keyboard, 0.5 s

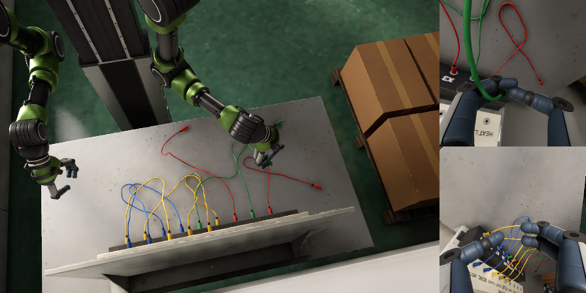R -486 1089 317, 25 97 -5, 15 1 99, 24, tips 0 -21 129, 12 20 131, -12 20 130. L 180 1144 414, 20 93 -29, 83 0 56, 0, tips 0 3 123, 12 -2 127, -12 -17 135. Base. Camera 2153, 0 93 38, 100 0 0

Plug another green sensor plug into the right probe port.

L> d65 f66 w50 k4 q13 l3
